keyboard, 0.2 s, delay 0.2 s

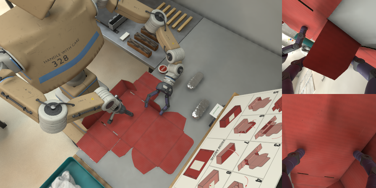R -105 1052 470, 14 95 28, -89 0 45, 97, tips 0 -57 146, 0 57 146. L 63 1014 461, -48 41 -78, 82 51 -24, 76, tips 0 47 146, 0 -46 147. Base. Camera 1070, 0 88 48, 100 1 0

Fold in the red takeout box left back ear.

R> x18 index 0 -1 0 L> a22 r16 w19 k8 l3 x10
